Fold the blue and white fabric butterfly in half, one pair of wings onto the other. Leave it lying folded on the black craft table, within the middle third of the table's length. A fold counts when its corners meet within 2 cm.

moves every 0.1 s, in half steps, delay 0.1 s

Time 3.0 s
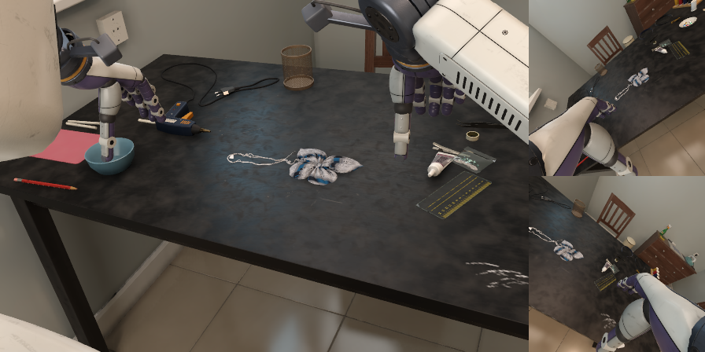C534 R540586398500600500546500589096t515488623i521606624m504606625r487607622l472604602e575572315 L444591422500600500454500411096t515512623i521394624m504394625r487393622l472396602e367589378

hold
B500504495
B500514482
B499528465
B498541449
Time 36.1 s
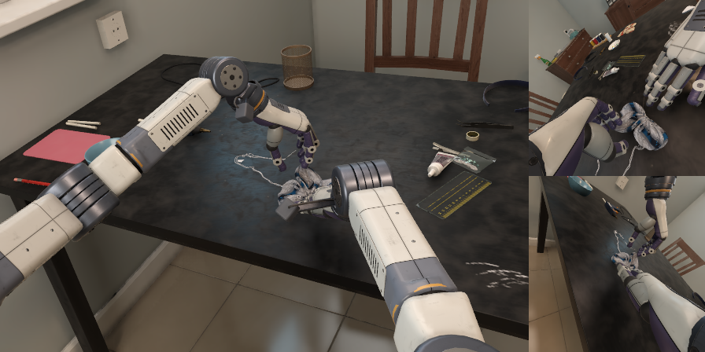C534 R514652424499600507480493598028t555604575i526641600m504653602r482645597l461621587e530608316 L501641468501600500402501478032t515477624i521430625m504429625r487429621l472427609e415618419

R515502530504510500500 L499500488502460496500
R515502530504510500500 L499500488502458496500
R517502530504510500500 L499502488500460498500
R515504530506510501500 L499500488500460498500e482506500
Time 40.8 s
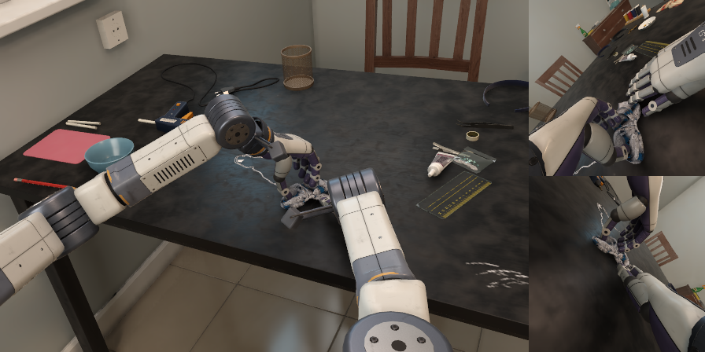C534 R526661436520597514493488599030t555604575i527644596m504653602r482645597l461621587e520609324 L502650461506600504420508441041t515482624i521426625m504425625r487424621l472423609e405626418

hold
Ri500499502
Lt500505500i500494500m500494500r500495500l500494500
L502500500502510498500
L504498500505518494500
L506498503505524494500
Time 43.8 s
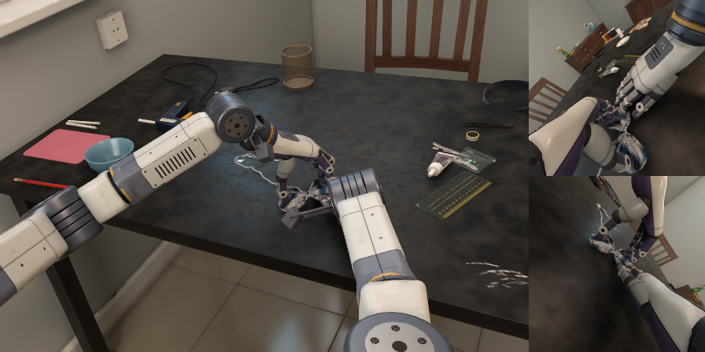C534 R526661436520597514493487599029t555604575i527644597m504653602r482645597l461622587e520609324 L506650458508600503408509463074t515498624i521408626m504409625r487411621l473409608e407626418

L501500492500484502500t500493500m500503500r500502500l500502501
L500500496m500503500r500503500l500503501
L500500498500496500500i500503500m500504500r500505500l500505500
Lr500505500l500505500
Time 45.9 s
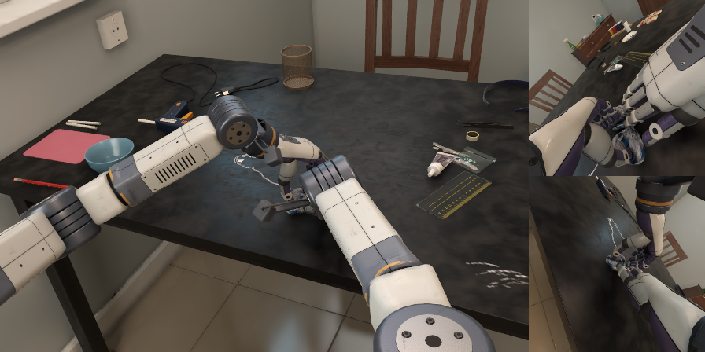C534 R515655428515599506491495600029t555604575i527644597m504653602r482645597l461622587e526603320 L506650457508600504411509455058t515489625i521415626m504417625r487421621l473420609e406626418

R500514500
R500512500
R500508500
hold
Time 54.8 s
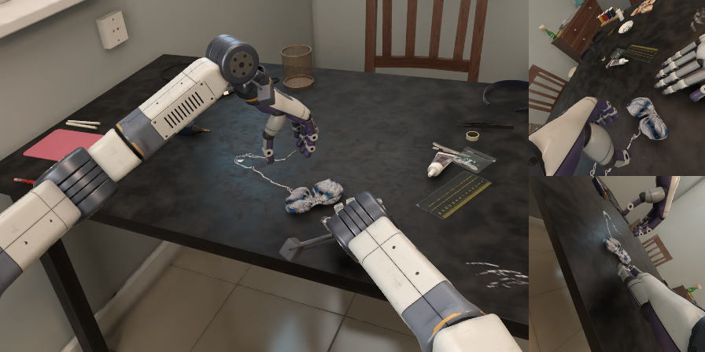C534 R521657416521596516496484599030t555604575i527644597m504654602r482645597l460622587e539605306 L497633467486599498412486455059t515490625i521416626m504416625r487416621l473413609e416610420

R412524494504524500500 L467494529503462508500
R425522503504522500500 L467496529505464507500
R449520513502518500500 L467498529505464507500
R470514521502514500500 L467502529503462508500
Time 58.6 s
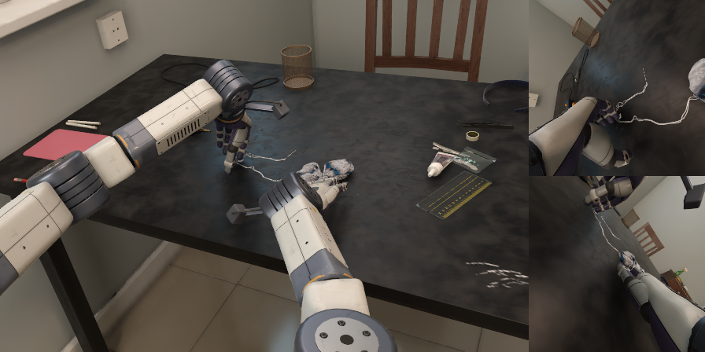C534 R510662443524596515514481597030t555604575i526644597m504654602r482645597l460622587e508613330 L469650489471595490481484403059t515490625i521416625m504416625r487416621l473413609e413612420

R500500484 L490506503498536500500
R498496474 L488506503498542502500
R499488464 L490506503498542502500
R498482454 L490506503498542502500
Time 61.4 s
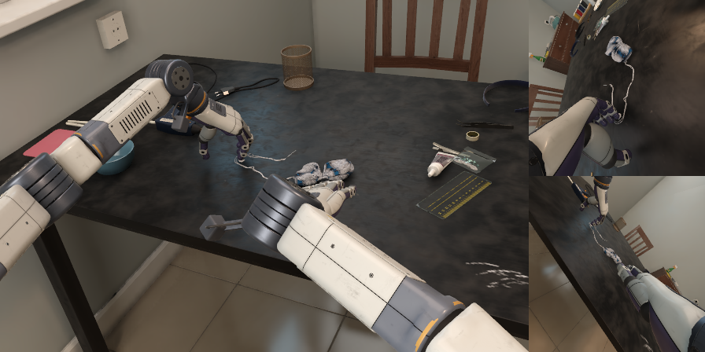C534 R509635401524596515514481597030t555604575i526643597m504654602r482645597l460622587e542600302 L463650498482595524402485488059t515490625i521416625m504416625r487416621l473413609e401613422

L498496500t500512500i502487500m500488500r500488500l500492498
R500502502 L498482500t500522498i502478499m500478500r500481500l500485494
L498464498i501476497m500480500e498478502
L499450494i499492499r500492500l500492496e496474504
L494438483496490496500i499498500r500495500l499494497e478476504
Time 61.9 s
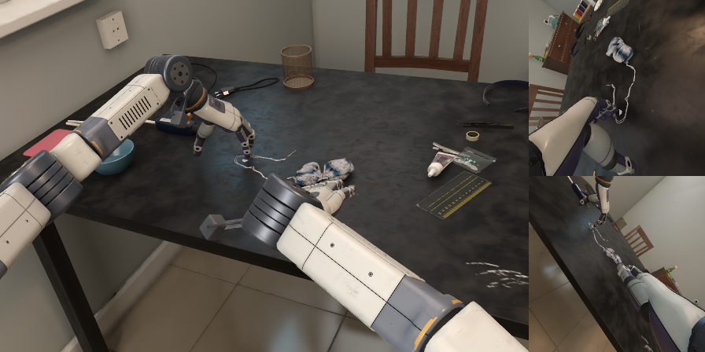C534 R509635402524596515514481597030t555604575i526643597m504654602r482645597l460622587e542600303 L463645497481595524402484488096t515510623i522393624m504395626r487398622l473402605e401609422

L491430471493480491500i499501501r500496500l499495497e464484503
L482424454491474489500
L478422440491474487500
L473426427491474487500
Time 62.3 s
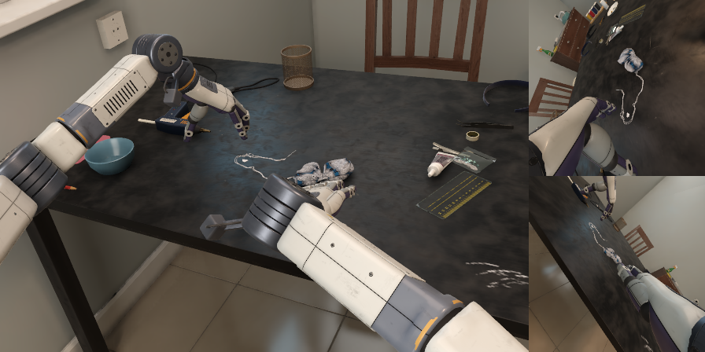C534 R509635402524596515514481597030t555604575i526643597m504654602r482645597l460622587e542600303 L461631491484597518404488476096t515512623i521394624m504394625r487393622l473399604e391607422

L471432423489472487500
L471442419489472487500
L473452423489474487500
L476462431489474487500
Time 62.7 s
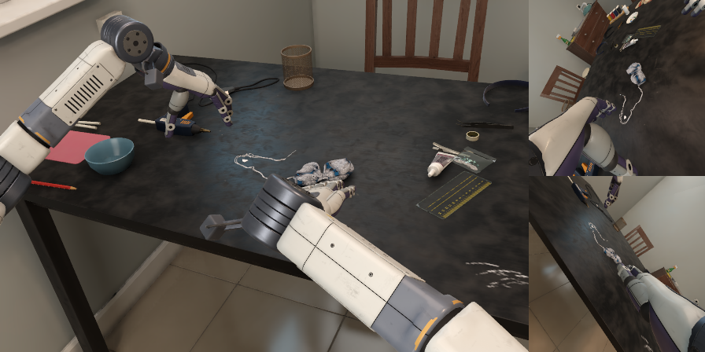C534 R509635402524596515514481597030t555604575i526643597m504654602r482645597l460622587e542600303 L456619475490599510409495459096t515512623i521394624m504394625r487393622l473399604e377607420

L479472444489474487500
L486482460489472489500
L488492475489474489500
L495496487
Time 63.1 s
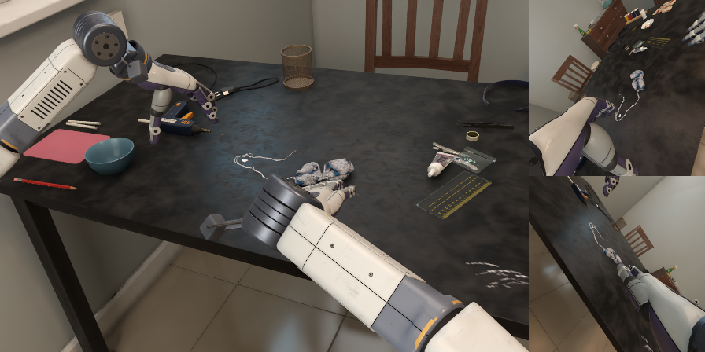C534 R508635402524596515514481597030t555604575i526643597m504654602r482645597l460622587e542600303 L452614465497600502418499443096t515512623i521394624m504394625r487393622l473399604e369606418

L498498496496494496500
hold
hold
hold
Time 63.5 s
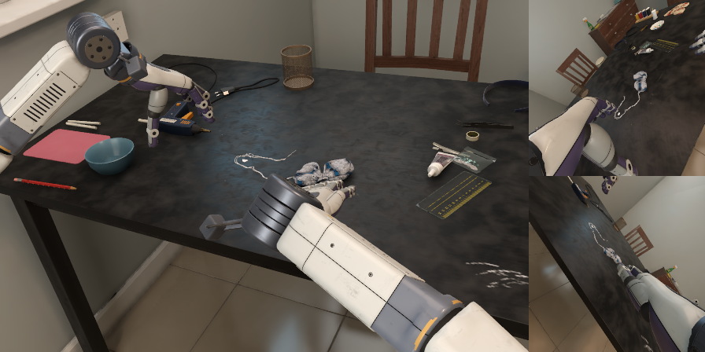C534 R509635402524596515514481597030t555604575i526643597m504654602r482645597l460622587e542600303 L452613464500600500421500439096t515512623i521394624m504394625r487393622l473399604e369606418

hold
hold
hold
hold
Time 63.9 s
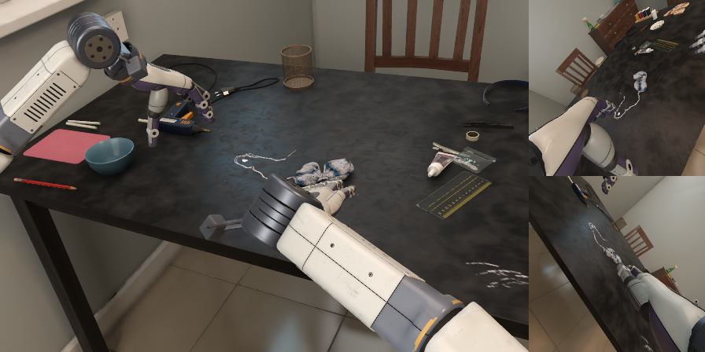C534 R509635402524596515514481597030t555604575i526643597m504654602r482645597l460622587e542600303 L452613464500600500421500439096t515512623i521394624m504394625r487393622l473399604e369606418

hold
hold
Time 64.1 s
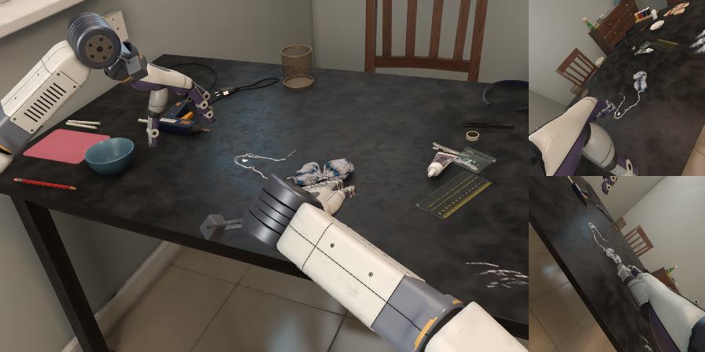C534 R509635402524596515514481597030t555604575i526643597m504654602r482645597l460622587e542600303 L452613464500600500421500439096t515512623i521394624m504394625r487393622l473399604e369606418

hold
hold
hold
hold
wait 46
done
